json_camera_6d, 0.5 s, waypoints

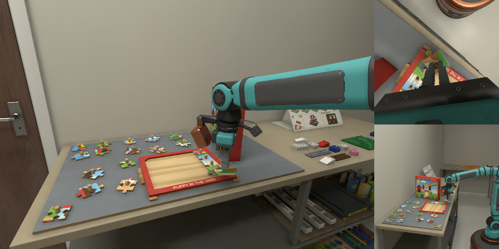R 123 131 641, 0 95 32, -33 30 -90, 10. Camera 400, 1 -95 -31
{"arm": {"position": [0.123, 0.131, 0.641], "rotation": [0.944, 0.106, -0.312, -0.330, 0.297, -0.896], "gripper": 0.010}}

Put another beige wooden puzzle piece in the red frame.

{"arm": {"position": [0.016, 0.138, 0.661], "rotation": [1.000, 0.011, 0.002, -0.001, 0.311, -0.951], "gripper": 0.000}}
